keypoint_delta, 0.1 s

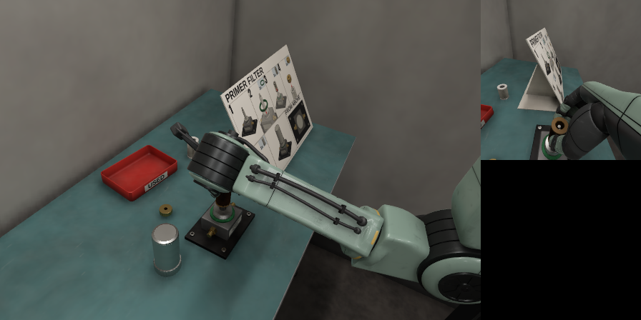R 10 497 522, -27 92 30, 73 0 68, 25, tips 20 32 149, 31 76 151, 8 77 150, -14 51 67. Camera 636, 5 63 78, 100 -9 0

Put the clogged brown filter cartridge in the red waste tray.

R500475500511500510489500490t502514496i498490497m500494498r500499501
